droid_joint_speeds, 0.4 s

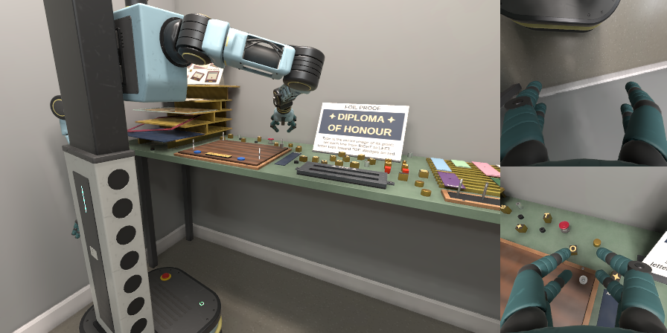R joints 68 55 -86 99 -127 32 -61, 613 -171 913, 66 38 -65, 50 -87 0, 35, tips 18 -25 131, 19 26 131, -19 26 131, -19 -26 131. L joints -34 42 -44 67 25 -24 34, -41 358 480, -19 0 -98, -98 0 19, 112, tips 19 66 131, 19 -66 131, -19 -66 131, -19 66 131. Torso joints 700. Base. Camera -405 -775 1074, 76 59 -29, 62 -79 2

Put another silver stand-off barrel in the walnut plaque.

[-0.08, 0.27, 0.11, 0.09, -0.19, 0.15, 0.39, 0.78, 0.000, 0.017, -0.003, 0.000, -0.021, -0.004, 0.000, -0.020, -0.005, 0.000, 0.025, -0.005, 0.00, 0.00, 0.00, 0.00, 0.00, 0.00, 0.00, 0.00, 0.000, 0.000, 0.000, 0.000, 0.000, 0.000, 0.000, 0.000, 0.000, 0.000, 0.000, 0.000, 0.000, 0.000, 0.000, 0.000]
